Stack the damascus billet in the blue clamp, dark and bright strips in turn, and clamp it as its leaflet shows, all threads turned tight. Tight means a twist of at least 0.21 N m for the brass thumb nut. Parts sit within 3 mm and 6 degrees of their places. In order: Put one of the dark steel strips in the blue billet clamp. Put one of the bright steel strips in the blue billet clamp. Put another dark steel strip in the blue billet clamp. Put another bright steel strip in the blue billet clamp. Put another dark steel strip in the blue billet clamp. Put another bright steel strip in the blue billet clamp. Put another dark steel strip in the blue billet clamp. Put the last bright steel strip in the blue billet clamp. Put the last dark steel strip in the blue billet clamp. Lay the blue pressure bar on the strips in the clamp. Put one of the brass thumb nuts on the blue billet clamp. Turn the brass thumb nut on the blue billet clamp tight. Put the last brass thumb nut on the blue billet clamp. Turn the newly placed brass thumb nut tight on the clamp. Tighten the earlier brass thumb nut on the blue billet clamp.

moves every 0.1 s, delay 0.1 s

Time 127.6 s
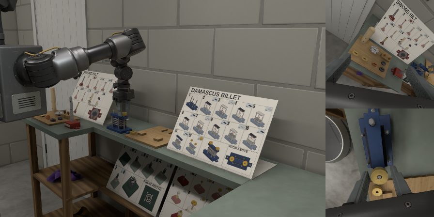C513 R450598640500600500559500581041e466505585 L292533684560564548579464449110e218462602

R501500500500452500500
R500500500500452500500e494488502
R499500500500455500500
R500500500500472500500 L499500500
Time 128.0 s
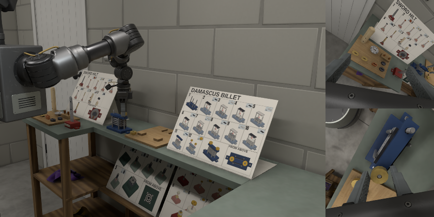C513 R450598639500600499493501600041e464501586 L292533684560564548579464449110e218462602

R500500500500489500500
hold
hold
R501500500 L501500500
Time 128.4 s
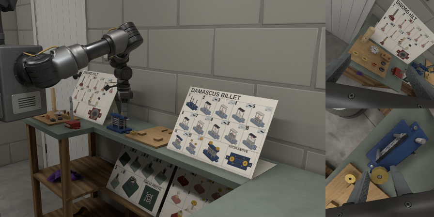C513 R450598639500600499476501597041e463499586 L292533684560564548579464449110e218462602

hold
R500500500500501500460 L500500500
hold
hold
R500499499
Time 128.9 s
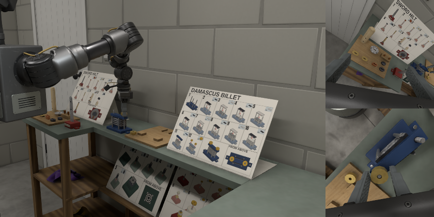C513 R451598639500600499477501597032e463499586 L292533684560564548579464449110e218462602

R500499500
hold
R500499500500512500500
R500499500500533500500
R500500501500549500500
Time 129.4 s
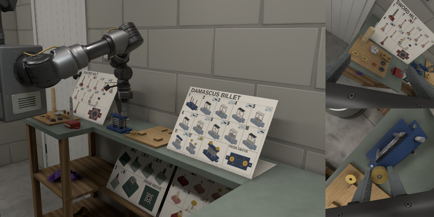C513 R451598639500600499483501599030e463500586 L292533684560564548579464449110e218462602

R500500501500555500500
R500500501500556500500
R500500501500556500500
R500500501500556500500
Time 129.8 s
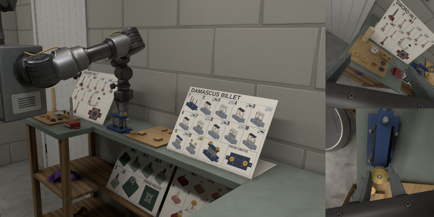C513 R451598639500600499563501577030e466506585 L292533684560564548579464449110e218462602

R500500501500556499500e503508499
R501500501500556499500e500500500
R501500501500556499500e499498500
R501500501500556499500e499499501
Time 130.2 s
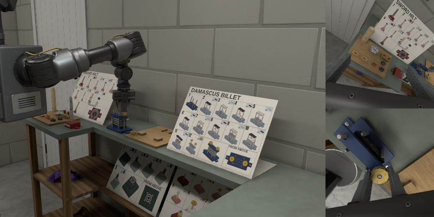C513 R450598639499600499598501517030e467508585 L292533684560564548579464449110e218462602

R501500501500555499500e499499501
R501500501500556499500
R502500501500556499500e499499501
R502500501500556499500e498496501
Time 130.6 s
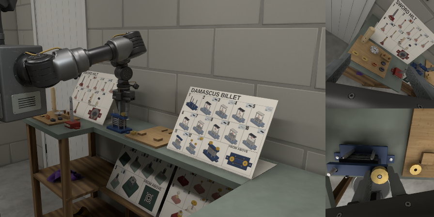C513 R450598639499600500574500433030e468508584 L292533684560564548579464449110e218462602

R502500501499556499500e498499502
R502500500499556499500e499499501
R502500500499556499500
R502500499499555499500e499497500
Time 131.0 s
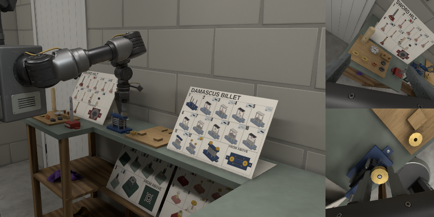C513 R450598639499600500512500401030e467508584 L292533684560564548579464449110e218462602

R502500499499556500500
R502500499499556500500e499499501
R502500499499556500500e499497500
R502500499499556500500
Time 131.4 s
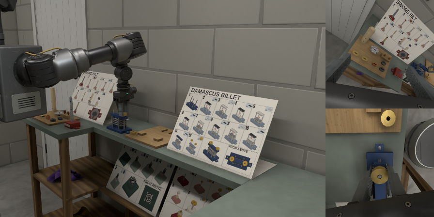C513 R450598639500600500436500423030e468508584 L292533684560564548579464449110e218462602

R501500499499556500500e499499501
R501500499499556500500e499498501
R501500499499556500500e499499501
R501500499499556500500e500498499
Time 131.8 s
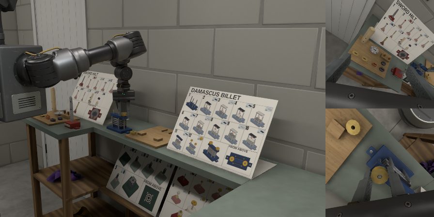C513 R450598639500600500400500493030e467508585 L292533684560564548579464449110e218462602

R501500499500556500500
R501500499500543500500
R500500499500522500500
hold
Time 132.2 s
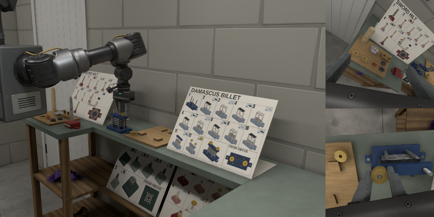C513 R451598639500600500425500566030e468509584 L292533684560564548579464449110e218462602

hold
hold
R500500499500498500511
R500500500500492500500
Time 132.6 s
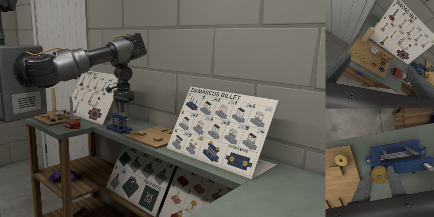C513 R451598639500600500426500567030e468509584 L292533684560564548579464449110e218462602

R500500500500474500500e497493501
R500500500500455500500
R500499500500445500500
R500499500500444500500e495488502
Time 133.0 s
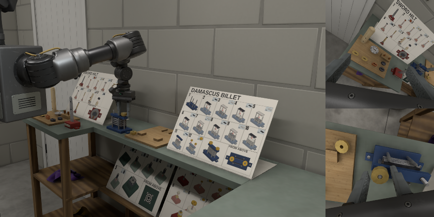C513 R451598639500600500402500518041e467506585 L292533684560564548579464449110e219462602

R500500500500444500500
R500500500500444500500
R500500500500444500500e494489502
R500499500500443500500
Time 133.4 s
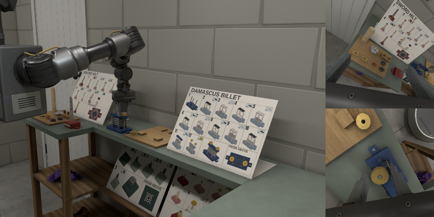C513 R451598639500600500420500440041e465502585 L292533684560564548579464449110e218462602

R500499500500444500500e498496501
R500499500500443500500
R501500500500444500500e500500500
R500500500500444500500
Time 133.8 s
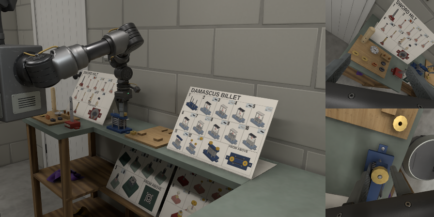C513 R451598639500600500480500402041e464500586 L292533684560564548579464449110e218462602

R500501500500444500500e501501499
R500500500500443500500
R500500499500443500500e501502500
R500499499500444500500
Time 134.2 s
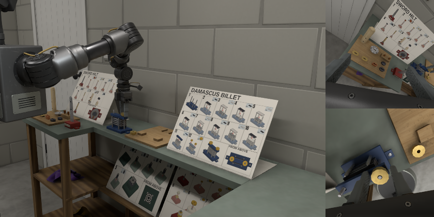C513 R451598639500600500566500425041e464500586 L292533684560564548579464449110e218462602

R501500499500444500500e500500500
R501500500500444500500e501502500
R500500500500444501500
R500500501500444501500e500502501
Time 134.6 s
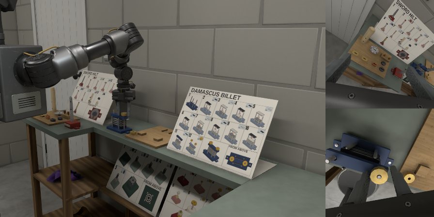C513 R451598639500600500599500487041e464500586 L292533684560564548579464449110e218462602

R500500500500444500500
R500500500500444500500e501502500
R500499500500443500500
R500500500500443500500e501502499
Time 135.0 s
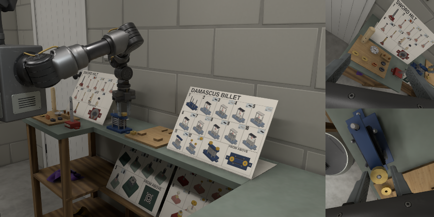C513 R451598639500600499577500563041e464500586 L292533684560564548579464449110e218462602

R500500500500443500500
R500500499500444501500
R500499500500444501500
R499500500500448500500
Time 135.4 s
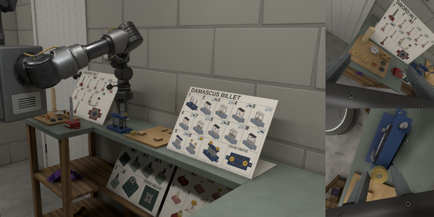C513 R451598639500600500506500600041e463499586 L292533684560564548579464449110e219462602

R500500500500466500500
R500500500500487500500
hold
hold
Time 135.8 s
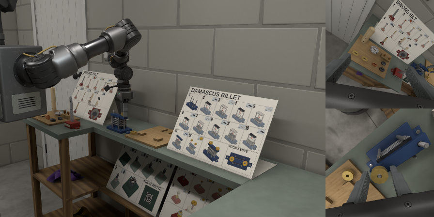C513 R451598639500600500466500594041e461496587 L292533684560564548579464449110e218462602

hold
hold
R500500499
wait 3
R500499500500502500460
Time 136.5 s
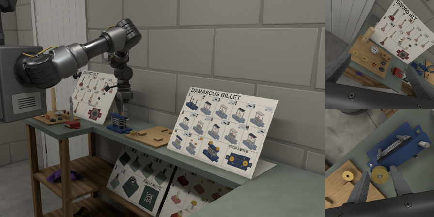C513 R451598639500600499466500594041e461496587 L292533684560564548579464449110e218462602

R500499500500507500500
R500500500500526500500
R500501500500545500500
R500501499500554500500
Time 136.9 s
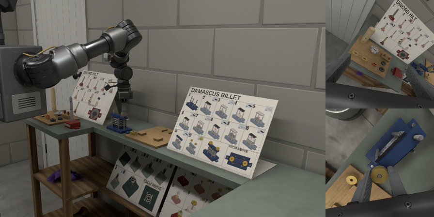C513 R451598639500600499500501600031e463498586 L292533684560564548579464449110e218462602

R500501499500557500500
R500501499500557500500
R501501499500556500500
R501501500500556500500e504508499
